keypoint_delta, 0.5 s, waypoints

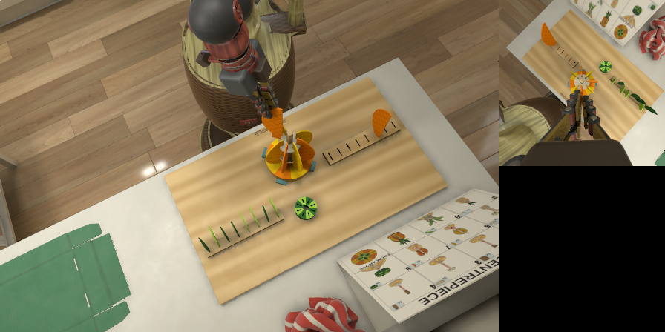R -23 742 396, 26 96 -8, -31 0 -95, 2. Camera 1028, -8 94 34, 100 8 0

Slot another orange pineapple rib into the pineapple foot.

R500573500498500496501500505
